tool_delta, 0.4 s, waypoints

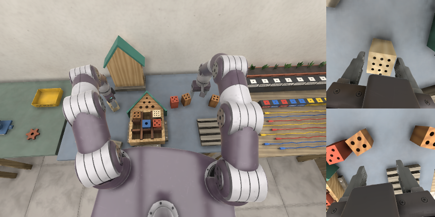R 215 773 527, 0 100 0, 100 0 6, 65. L -343 854 525, 0 100 0, 65 0 -76, 65. Base. Camera 1751, 0 87 49, 100 0 0

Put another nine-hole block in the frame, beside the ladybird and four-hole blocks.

R500500500 L499500501500500500472 B500500500
